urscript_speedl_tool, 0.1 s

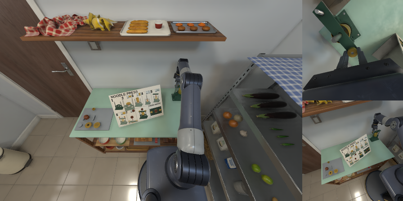R 245 658 709, 0 100 1, -33 0 -94, 29. Base. Head 0 52. Camera 849, 0 79 62, 100 0 0

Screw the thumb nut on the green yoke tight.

speedl(in_tool([-0.006, -0.001, 0.000, 0.03, 0.01, 2.27]), a=5)
rq_move(255)
set_base([0.000, 0.000, 0.00])
set_head([0.00, 0.00])
